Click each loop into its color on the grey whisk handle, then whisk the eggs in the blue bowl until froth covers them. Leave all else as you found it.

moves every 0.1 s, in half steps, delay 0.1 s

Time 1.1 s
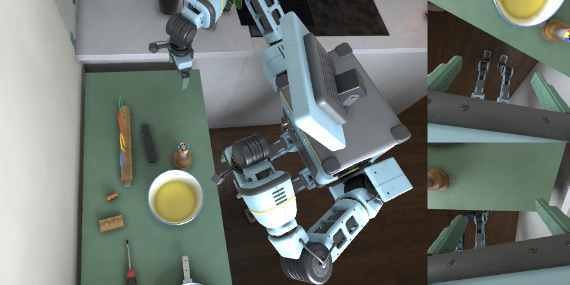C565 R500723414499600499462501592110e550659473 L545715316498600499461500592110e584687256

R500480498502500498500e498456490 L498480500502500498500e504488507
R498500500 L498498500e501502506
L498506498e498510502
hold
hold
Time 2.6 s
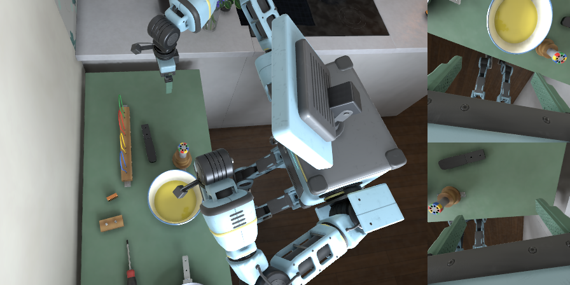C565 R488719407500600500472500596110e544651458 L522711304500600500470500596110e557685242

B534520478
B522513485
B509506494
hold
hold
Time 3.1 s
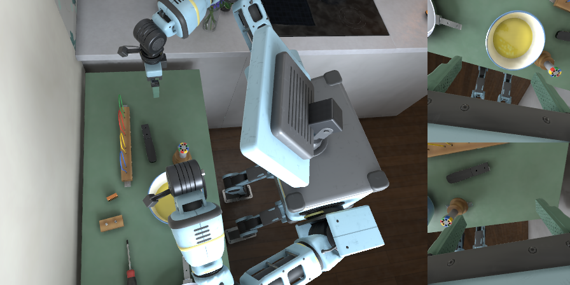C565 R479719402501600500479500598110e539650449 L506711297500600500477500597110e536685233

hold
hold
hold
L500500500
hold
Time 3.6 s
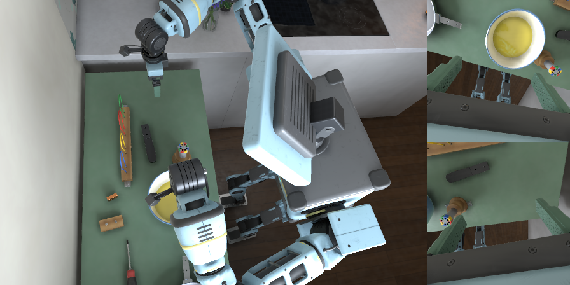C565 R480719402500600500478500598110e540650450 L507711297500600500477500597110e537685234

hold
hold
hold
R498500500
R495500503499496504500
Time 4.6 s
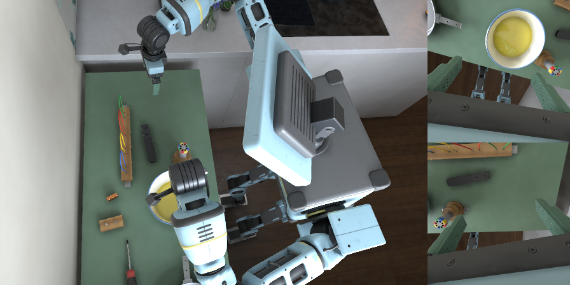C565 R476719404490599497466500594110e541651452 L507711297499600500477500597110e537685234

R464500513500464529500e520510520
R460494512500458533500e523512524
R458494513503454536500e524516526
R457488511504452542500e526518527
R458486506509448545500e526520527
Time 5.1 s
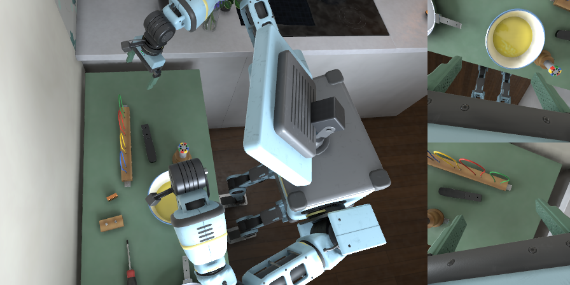C565 R465718408464592489436484575110e547654457 L507711297499600500477500597110e537685234

R459480500514444548500e526522525
R462478495516442550500e526524525
R467474490519440553500e526530527
R473466485524438560500e526532527
R478462482530440565500e524534526
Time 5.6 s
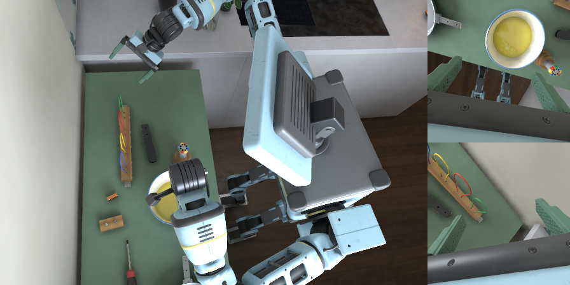C565 R455712407435570472424441529110e553660464 L507711297499600500477500597110e537685234

R483456477533440573500e524538526
R489456478533446573500e521536522
R495462485532456565500e518530517
R498468492528468556500e515524513
R503478495524472546500
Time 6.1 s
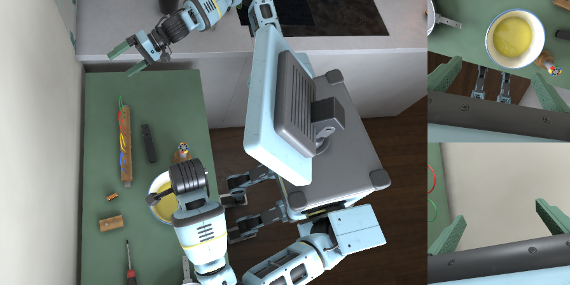C565 R452702402420535452473406477110e559669470 L507711297500600500477500597110e537685234

R509484492522474540500
R514492489524474538500
R520498486523474534500
R524504485520476531500e507516507
R525508485520476527500e507516507
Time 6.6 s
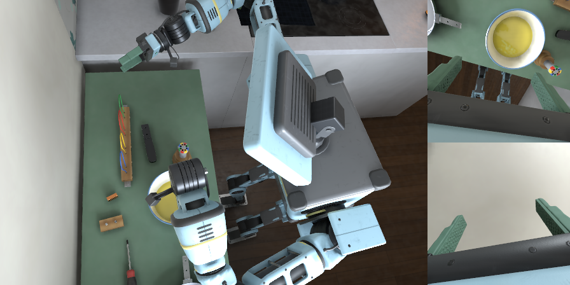C565 R455699399424518437516412455110e562673472 L507711297499600500477500597110e537685234

R524510485519476523500e505514505
R522512487516480519500
R522514487513482516500
R520512490513484512500
R515510493510488508500
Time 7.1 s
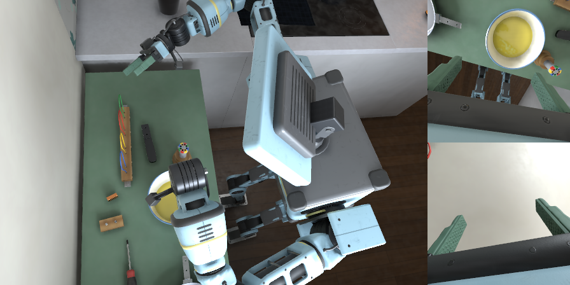C565 R461702396434515427540424449110e563677474 L507711297499600500477500597110e537685234

R511508494507492507500e500508502
R505506497
R502502500500498502500
hold
hold
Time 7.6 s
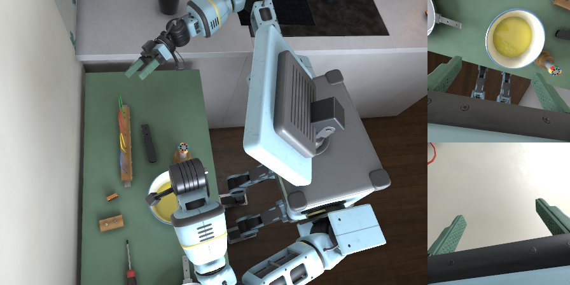C565 R464704394438515423547429448110e563678474 L507711297499600500477500597110e537685234

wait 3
R502500500500498500500
R504500497498496502500
R505498497497494505500e499524504
R505500495497492507500
R507502493497490507500
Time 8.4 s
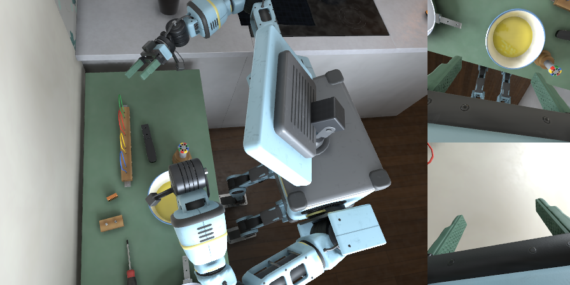C565 R465703394440513421551430450110e564680474 L507711297499600500477500597110e537685234

R510504490497488507500e495532503
R513504483498484509500e493540504
R514506479498482509500e484542499
R515510474498480509500e484542499
R516510468500476510500
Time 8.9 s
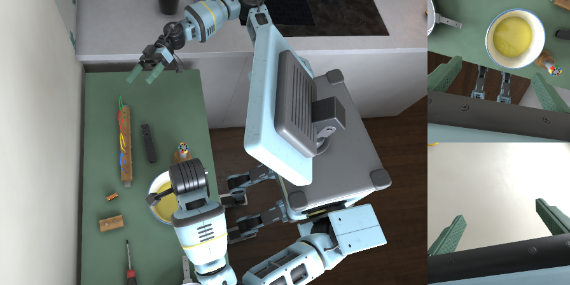C565 R468704389451507413562433460110e562689475 L507711297499600500477500597110e537685234

R521518461502474510500
R524518456504472509500
R526522448506468511500e460540486
R525524444509466513500e453530481
R530528435513462514500
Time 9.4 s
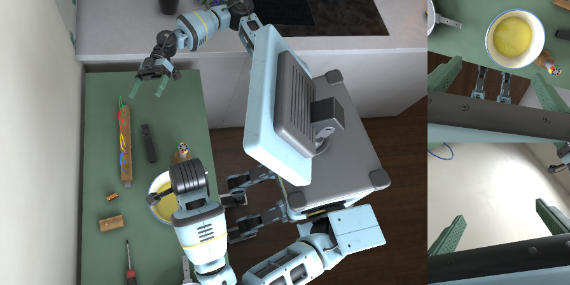C565 R473709378474506404576440476110e554701473 L507711297499600500477500597110e537685234

R533534432519460513500
R532536438521462512500e442518467
R531538443525462513500e442502465
R530538447530462516500e439494461
R527542452534464516500e438490457
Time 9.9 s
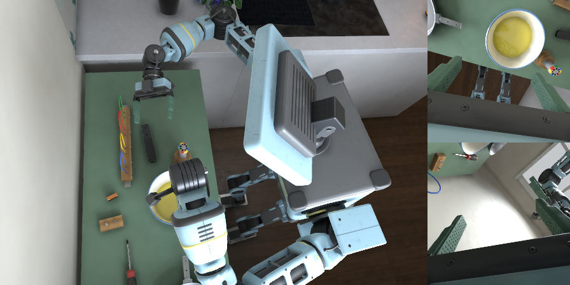C565 R482719361509524403588453496110e539706465 L507711297499600500477500597110e537685234

R520542459538466517500e443478459
R514540471540468518500e444472454
R508540480543470520500e448466453
R500536490545474520500e454458454
R492530500545478521500e458454453
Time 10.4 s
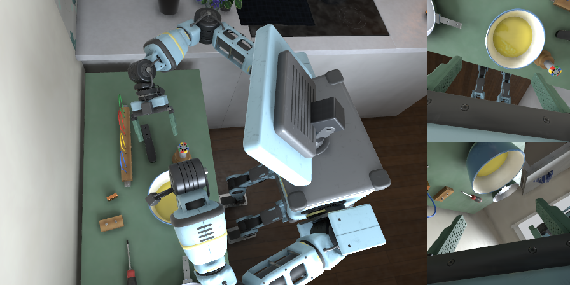C565 R486729353528556422594466509110e523700453 L507711297499600500477500597110e537685234

R484524509546482523500e465452456
R477518517546484523500e471448459
R472508522546488523500e475446458
R468500525543492522500e482448463
R467496527539494521500e487450466
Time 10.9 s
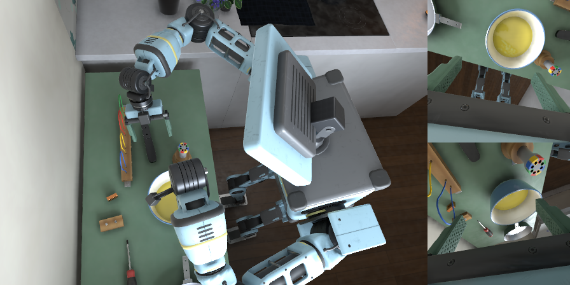C565 R482735356523588458597481514110e514687442 L507711297499600500477500597110e537685234

R465490529535496522500e492452471
R469488529532498518500e495458475
R473484526528498517500
R476482521524500516500
R479484518519500513500
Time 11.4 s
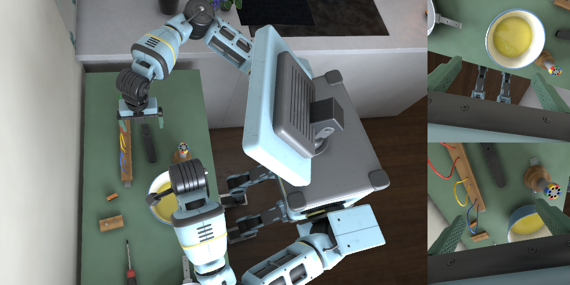C565 R472732364506599491599496514110e512676434 L507711297499600500477500597110e537686234

R487488515514500507500e499480486
R491492508509500504500e500484490
R496496503e501490496
hold
hold
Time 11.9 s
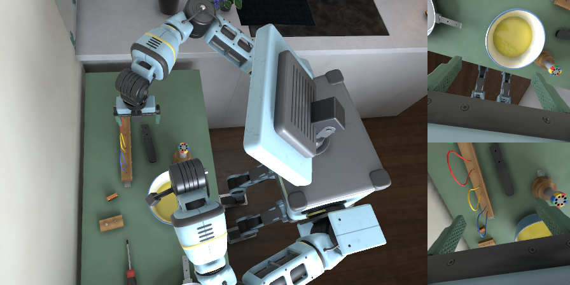C565 R470729366500600500599500513110e512671431 L507711297499600500477500597110e537685234

hold
R498500500500500500460
R487508496500500502460
R472518491500500502460
R455528489500502500460
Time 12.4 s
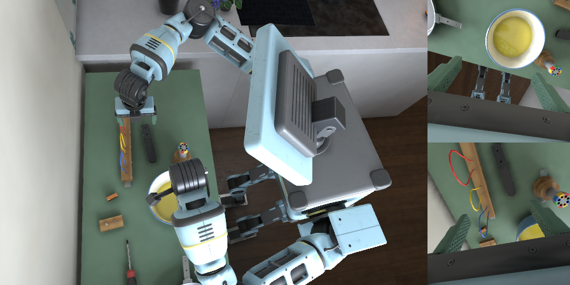C565 R468730366500600500599500514087e512671430 L507711297499600500477500597110e537685234

R444534485500502500460
R444538485500500500463
R452534485
R465528491
R478522494
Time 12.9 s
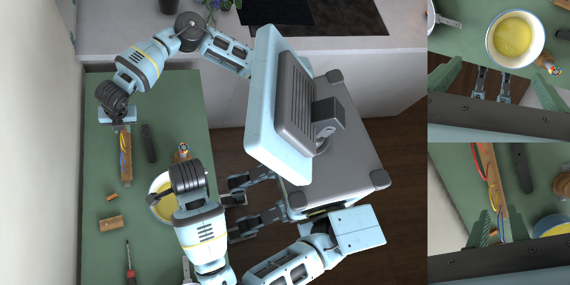C565 R454739362500600500599500513029e506677421 L507711297499600500477500597110e537685234

R489512498
hold
hold
hold
R500514500
R500528500
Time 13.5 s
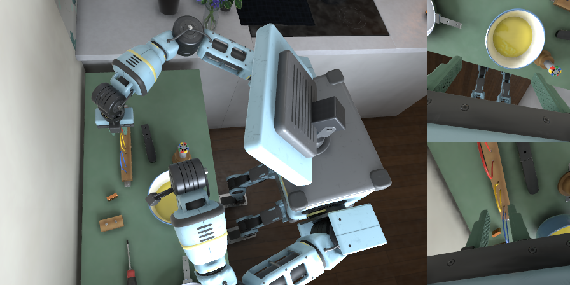C565 R452742362500600500599500513029e505679418 L507711297499600500477500597110e537685234

R502540500
R502538498
R502534500
R502524500
R502512500
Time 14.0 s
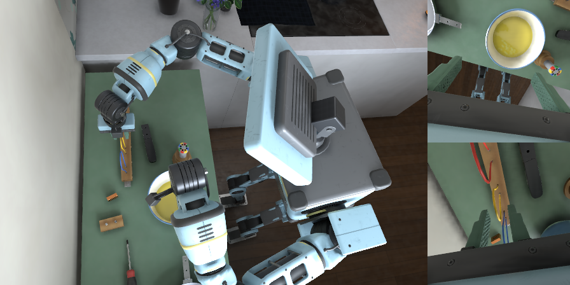C565 R453751362500600500599500513029e504683418 L507711297500600500477500597110e537685234

hold
R500502500
R500502500500500500471
R500500500
hold
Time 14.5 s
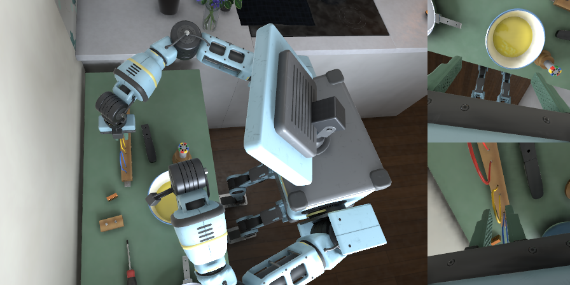C565 R453752362500600500599500513015e504684418 L507711297499600500477500597110e537685234

hold
hold
hold
R500476500
R504448499500498500500e507468503
R526424497500490500500
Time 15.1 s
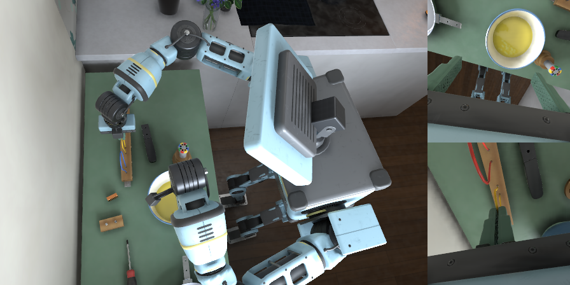C565 R453751362500600500599500513002e504683419 L507711297500600500477500597110e537685233

R552412494500480500500
R576406491500474500500
R596410491500474500500
R610418488500478500500
R616430487502484498500e530456529
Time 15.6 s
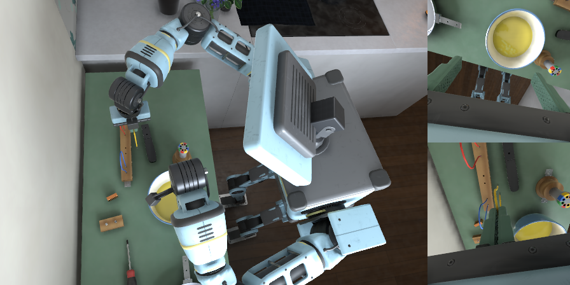C565 R468728360499600500595501530002e510671426 L507711297500600500477500597110e537685234

R616450487502486498500e527462521
R610470488500488498500e522474520
R602494490500488498500e513488512
R592506490500490498500e510490508
R569512490500494498500
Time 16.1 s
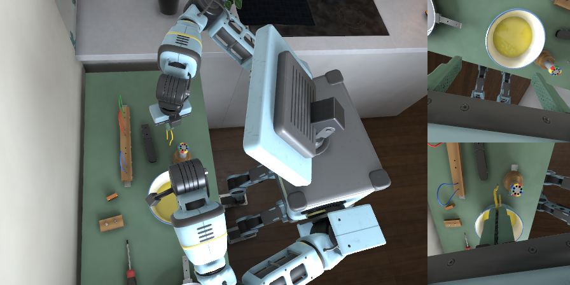C565 R495716357499600500591501542002e516663432 L507711297500600500477500597110e537685234

R545510493500496498500
R522504496
hold
hold
R500500500
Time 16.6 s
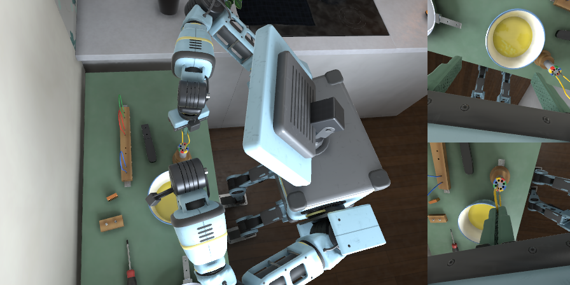C565 R509718355499600500589501546002e517662432 L507711297499600500477500597110e537685234

hold
R501502504
R502504510
R502504512
R500506508
R498510502
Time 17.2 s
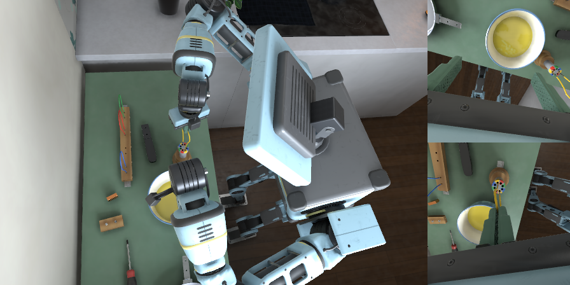C565 R509719357499600500589501546002e517662434 L507711297499600500477500597110e537686234

R500512500
R500510500
R500510500
R500510500
R500510500
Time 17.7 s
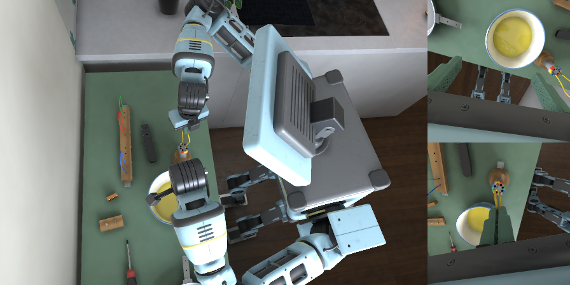C565 R509722357500600500589500546002e517664434 L507711297499600500477500597110e537686234

R500512500
R500512500
R500512500
R500510500
R500510500
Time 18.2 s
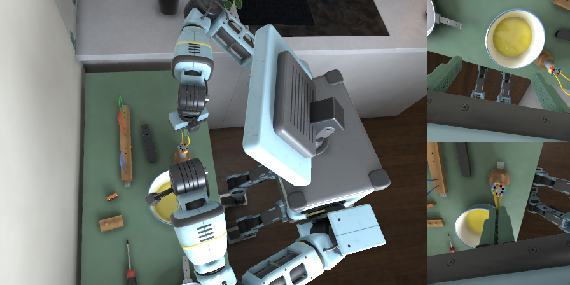C565 R509725357500600500589501546002e516665434 L507711297499600500477500597110e537686234

R500514500
R500518500
R500520502
R500526502
R498500500500500500500
R500498502
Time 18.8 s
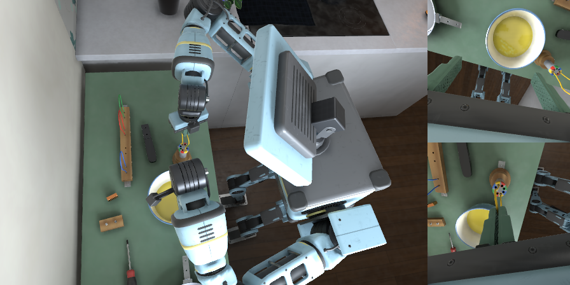C565 R509725357499600499589502546002e516666434 L508711297499600500477500597110e537686234

R500498500500500500500
hold
R500498500
hold
R500500502502500500527
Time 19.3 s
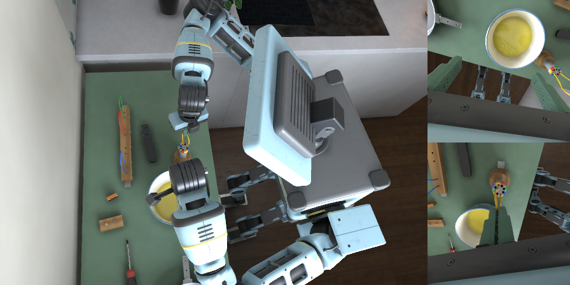C565 R509725357499600499589501546002e516666434 L507711297499600500477500597110e537685234

hold
hold
hold
R500498500
R500482500
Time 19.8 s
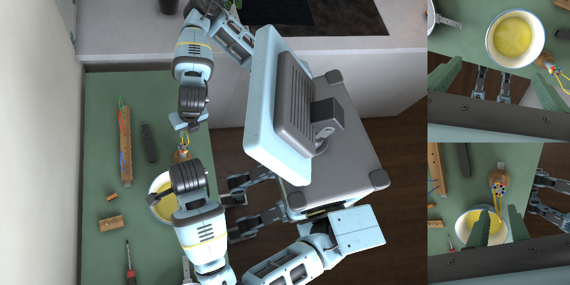C565 R509725357499600500589501546029e516666434 L507711297499600500477500597110e537685234

R496464503
R470470522500504500500
R438494545500510498500
R415518562500516498500e514526540
R404528568500516500500
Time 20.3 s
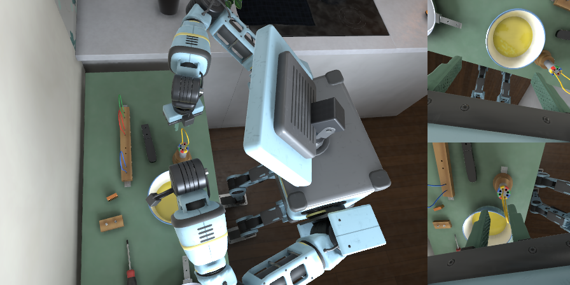C565 R502720362500600500590500543029e518667438 L507711297499600500477500597110e537685234

R404530570500516502500
R404532570500518502500
R402530571500516500500
R400532571500516500500e497520505
R402534571502516502500e493514497
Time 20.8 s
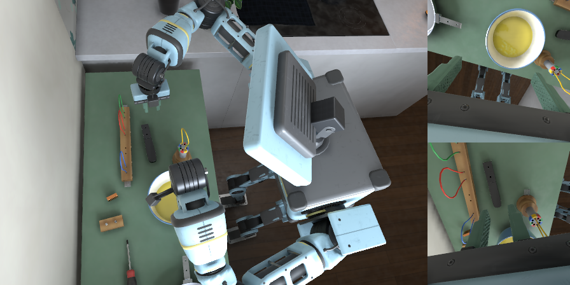C565 R476728381500600499596500528029e520675445 L507711297499600500477500597110e537685234

R404530568502518502500e488514490
R413530563500516502500e485518485
R421528555500512502500e482518481 L500500500
R443528540500508502500e484512483
R466528521e489510488
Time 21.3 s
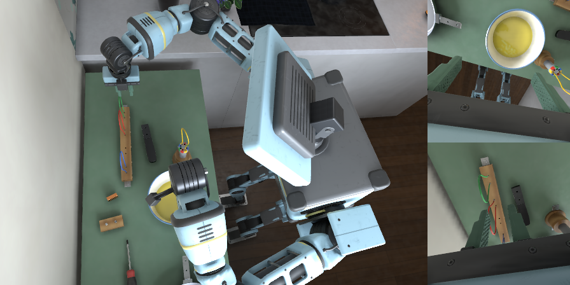C565 R452736399500600500599500514029e516679442 L507711297499600500477500597110e537685234

R485518507e495508495
R494504501
hold
hold
hold
hold
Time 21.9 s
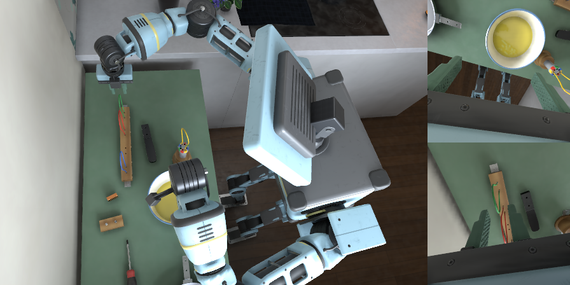C565 R448740402500600500599500512029e515681441 L507711297499600500477500597110e537686234

R500512498
R500526498
R498538498
R498538500
R498532500500498500500
R498522498
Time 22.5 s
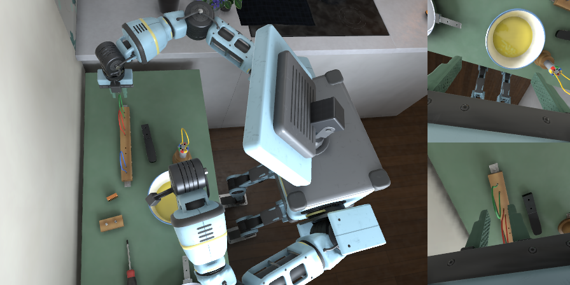C565 R447747402500600500599500512029e514684440 L507711297500600500477500597110e537686234

R500512498
R500504500
hold
R500500500500500500471
hold
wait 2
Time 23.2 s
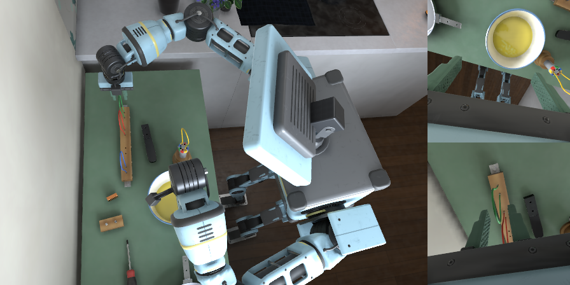C565 R447750401500600500599500513029e514685440 L507711297499600500477500597110e537686234

hold
hold
hold
hold
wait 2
R500476500
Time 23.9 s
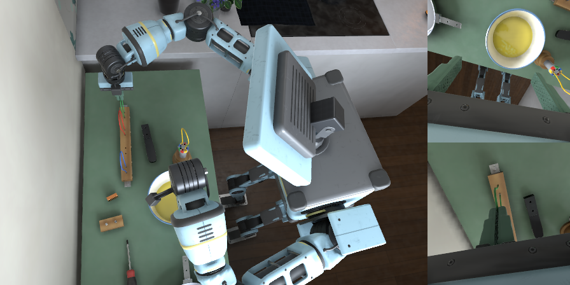C565 R447750401500600500599500513002e514685440 L507711297499600500477500597110e537686234

R502452500500502500500
R511430494500514500500
R522420485500526500500
R530404478500540500500e513454504
R541394471500552498500e516446499
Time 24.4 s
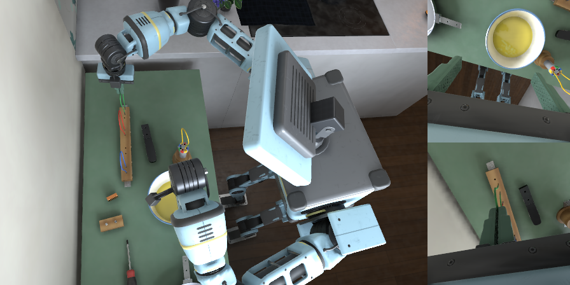C565 R450734399499600500600501500002e515680441 L507711297499600500477500597110e537686234

R550390463500558498500
R555394460500558498500
R564398454500552500500
R571410449500544500500
R580420443500540498500
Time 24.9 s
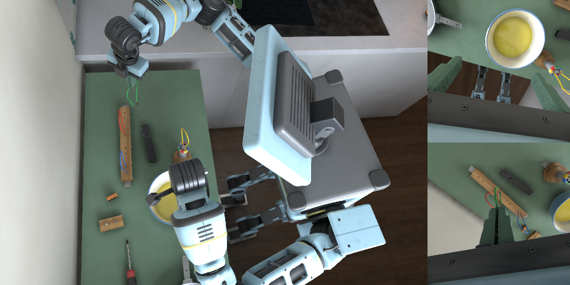C565 R463708390499600500589501455002e520666441 L507711297499600500477500597110e537686234

R589426437500538498500e520450488
R594432432500538500500e521446483
R594436432500536500500e520448478
R589452435498534498500e518454476
R583468438498530498500
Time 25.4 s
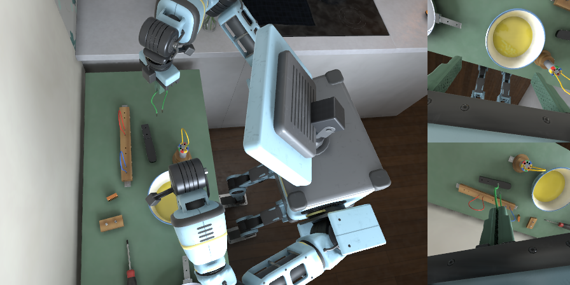C565 R489686371499600501566501425002e525653437 L507711297500600500477500597110e537685234

R578484443500528498500e503476477
R571496449500524498500e495488476
R553500461498518498500
R536502474498512498500
R518500488
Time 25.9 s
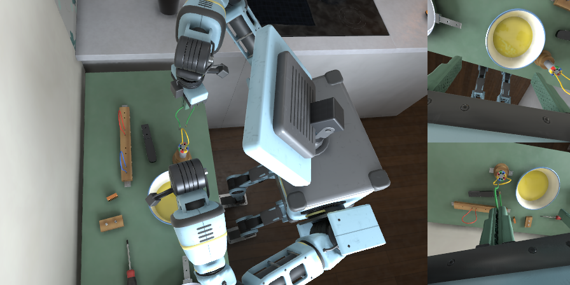C565 R507683358500600500548501412002e527646431 L507711297500600500477500597110e537686234

R505500495500502500500
hold
hold
R498516500
R498536502e483524507
